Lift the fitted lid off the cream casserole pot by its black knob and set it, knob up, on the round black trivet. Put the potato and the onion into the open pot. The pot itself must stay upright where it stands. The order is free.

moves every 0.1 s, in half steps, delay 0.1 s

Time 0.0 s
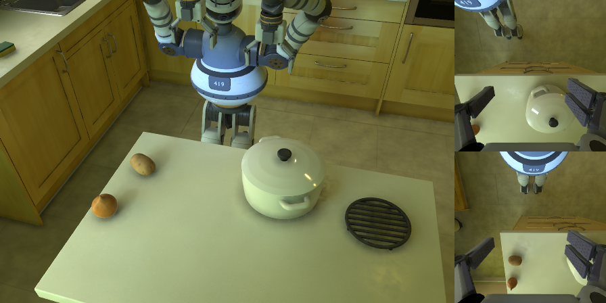C542 R467657559500600500596500471120e430630606 L526663529500600500596500472120e568636573

hold
R499510494502500500500e505500503 L499512496502500500500e494500501
R497530487504500499500e509504506 L496532489504500499500e500522480
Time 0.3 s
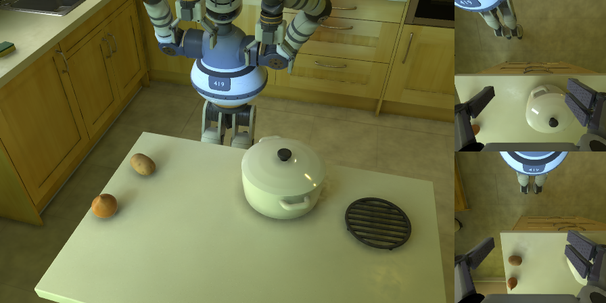C542 R467657558500600500596500472120e430630606 L526663529500600500596500472120e568636573

R497550487504500499500e490524490 L497552487505500497500e515560446
R499554494502500498500e460550465 L494574478509500498500e517584428
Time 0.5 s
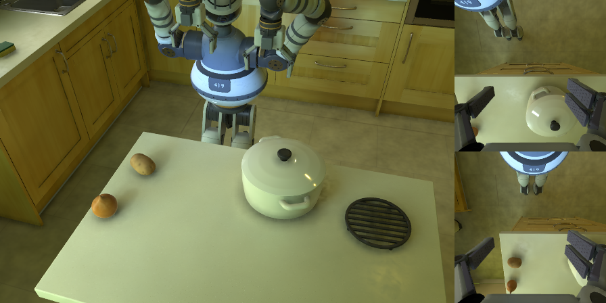C542 R466664556501600503596500472120e430632605 L525670527501600503596500471120e568641568

R501546504e449566451 L490594467513500497500e502584431
R498544500500500500500e461568451 L490594467515500495500e488576440
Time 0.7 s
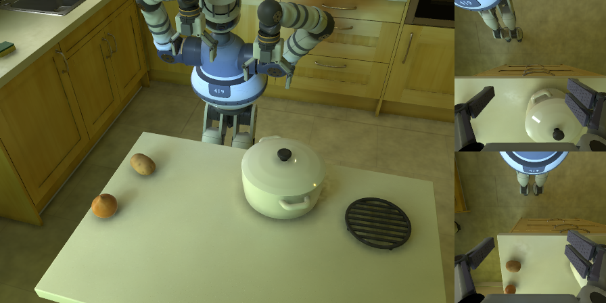C542 R466668556501600504596500472120e427636603 L524677525502600506596500471120e569646564

R496540491504500499500e484560460 L493568476513500497500e486562458
R497524493e495536476 L498532489
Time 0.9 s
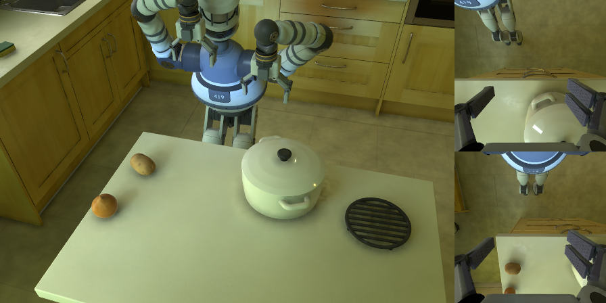C542 R466674555501600504596500472120e422646595 L523688521504599512596500472120e568657555

hold
hold
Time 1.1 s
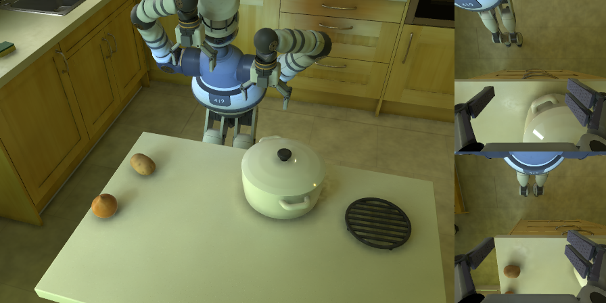C542 R466674555501600505596500472120e422647595 L523688521504599513596500472120e567658555

hold
hold
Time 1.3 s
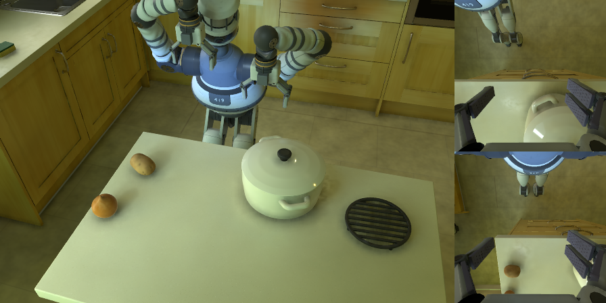C542 R466674555501600505596500472120e422647595 L523689521504599513596500471120e567658555

hold
R491508486494486501491 L501500494495514503460
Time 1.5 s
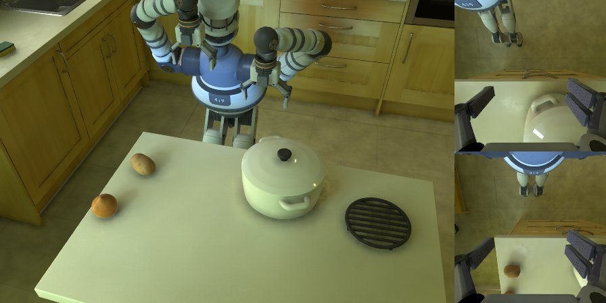C542 R466675555501600505596500472120e422647595 L523689521504599513596500472120e567658555

R480516467489470502500 L501500484491528506500
R466524448483452505500 L503498474484546509500
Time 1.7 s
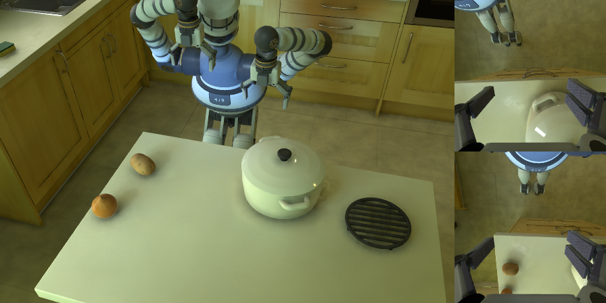C542 R464675553501600502598500478120e421647594 L523689520503599510594501465120e568658555

R457530434478436510500 L505496466478562510500
R449536424474424515500e457526481 L506494462470574506500
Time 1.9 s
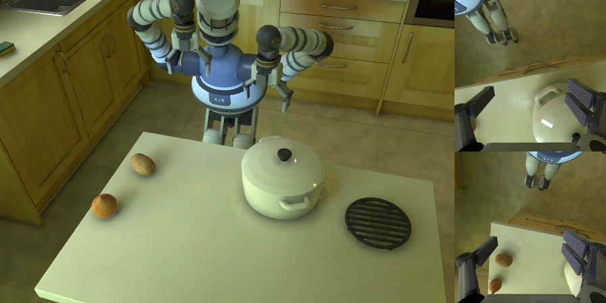C542 R461678547499600496600501497111e419649593 L524688517501600504585501448117e569659555

R444538417472418519500e454532478 L507494458467580499500
R441540410472414525500e453534482 L507494455465582493500
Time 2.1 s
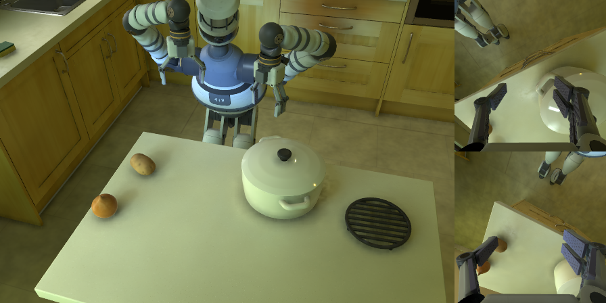C542 R454683537496599484594510532111e412653590 L525687512498599490562493422080e572661555

R441540410473416531500e454534484 L507494455464582488500
R443538412474416535500e456534487 L509492457463582482500
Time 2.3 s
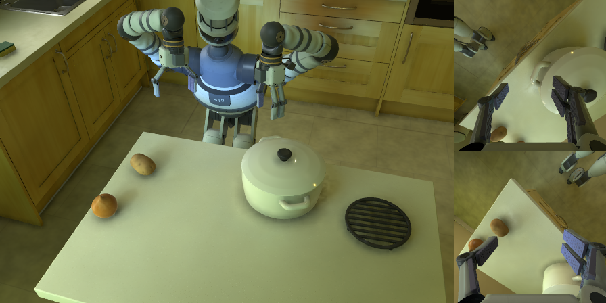C542 R449686530493597476583519552111e410655589 L525687508498598481544484411080e573662555

R441540412475418540500e456536487 L509494457463582474500e522524494
R439542410476420544500e459538489 L507494457464578466500e517528487
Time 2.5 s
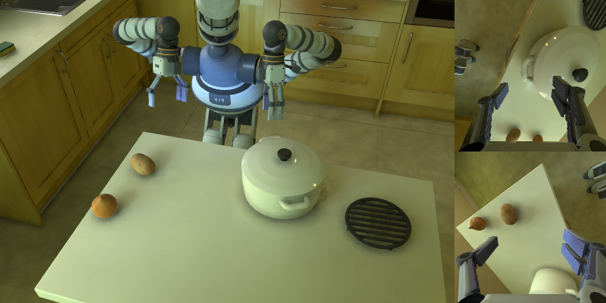C542 R443690521490593465561534572111e406659587 L526686504497595468514469406080e576663555

R441538410478422548500e463536490 L507490457463574462500e516520493
R441540412479426553500e467536491 L509492457465572454500e515516499
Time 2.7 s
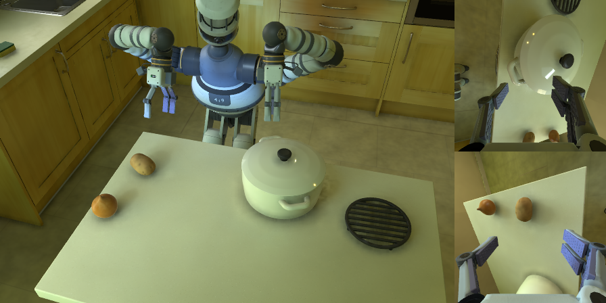C542 R435696509486587452524550583111e400664585 L527685498499589454476455414080e579667554

R441540412480428557500e469536491 L509492457466570448500e512520492
R439540412483430562500e473538490 L509494457469566442500e508520489
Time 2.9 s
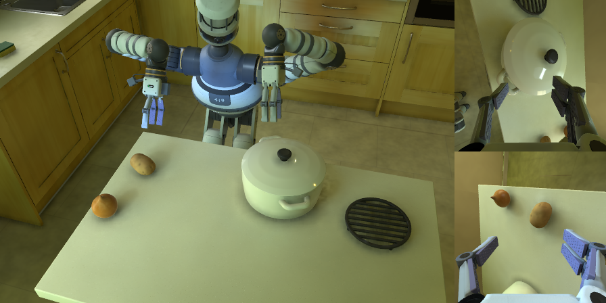C542 R429700500483580443492557582111e397668584 L528684493501582443447452430080e580669553

R443538412484434566500e478536489 L509492457471560441500e509514496
R443540412483438570500e482536488 L508492461472554437500e505512495
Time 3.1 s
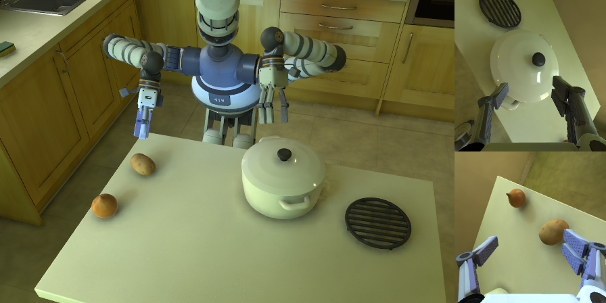C542 R423704491481573434460555573111e395672583 L529683489504575434424460449080e581671552

R443538412485442572500e486534487 L507492465476548438500e504516491
R443536419487448571500e491534484 L506494471482538447500e502514490
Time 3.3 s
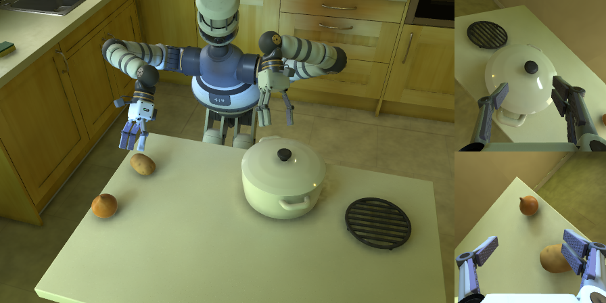C542 R419707484479566428438548563111e394674582 L530682486507569428412471463080e581671552

R449534424488454569500e496534481 L505496475486528458500
R458528438490464559500 L504498482489520467500
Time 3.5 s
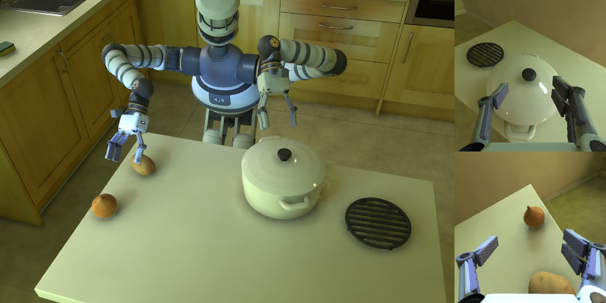C542 R413711476477558422418532548111e393677580 L530682483510563423404486476080e581673551

R467522450492474547500 L502498488491514474500
R475516462494482538500 L501498494495506485500
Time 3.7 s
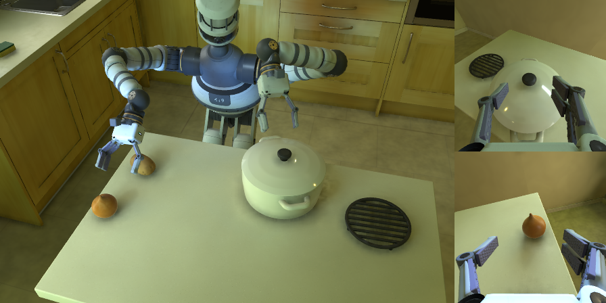C542 R409713469476551417408515537111e393680578 L531682481512559420402496483080e581673551

R479514471494486529500 L500500498499502496500
R487508483497492516500
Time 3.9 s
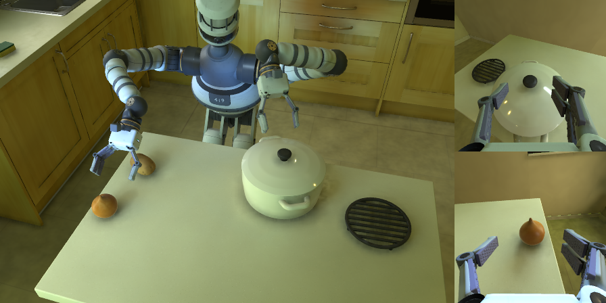C542 R407715466475546415405504531111e394682577 L531681481513557419401500484080e581673551

hold
hold
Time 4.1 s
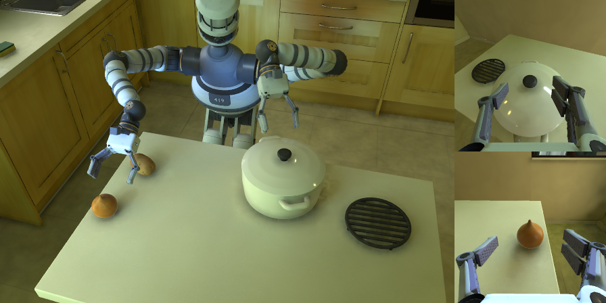C542 R405716464475544414404500528111e394683576 L531681481513558419401500485080e581673551

L500500500
hold
R497504493 L501506494
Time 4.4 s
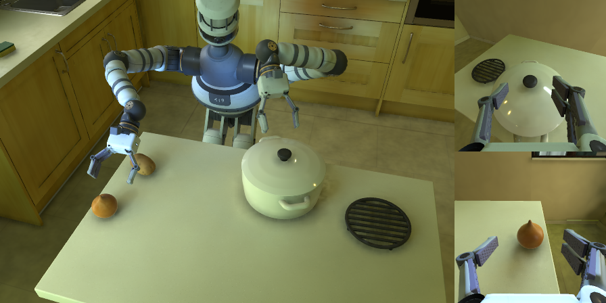C542 R405716464475544414404500528111e394683576 L531681481513558419401500485080e582673551

R495514483 L503516484
R490528467 L504530470
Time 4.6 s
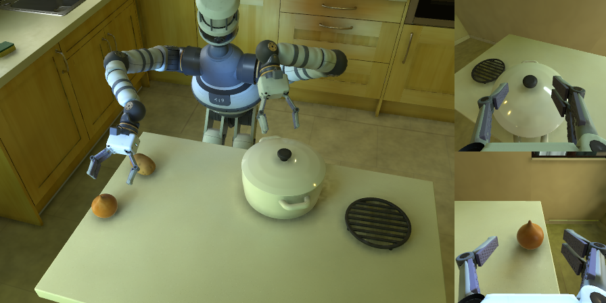C542 R405716463475544414404500528111e395683576 L531682480513558419401500485080e582673551

R487540456 L505540458
R486542450 L506544454
